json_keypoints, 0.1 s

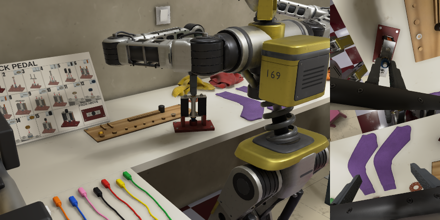R 299 -291 1053, 0 0 -100, 0 100 0, 110. L 306 55 971, 0 0 -100, 85 -52 0, 19. Base. Camera -620 805 1347, 78 -52 -36, -57 -82 -3
{"right": {"points": [299.2, -290.9, 1172.6, 299.2, -355.9, 1052.6, 299.3, -225.9, 1052.6]}, "left": {"points": [306.3, 55.3, 1090.5, 322.8, 45.3, 970.5, 289.4, 65.7, 970.6]}, "base": [0.0, 0.0, 0.000]}

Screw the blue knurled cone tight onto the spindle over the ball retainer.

{"right": {"points": [299.5, -291.1, 1172.3, 299.5, -356.0, 1052.3, 299.5, -226.0, 1052.3]}, "left": {"points": [306.2, 55.1, 1089.5, 311.0, 46.6, 969.5, 301.1, 64.4, 969.5]}}
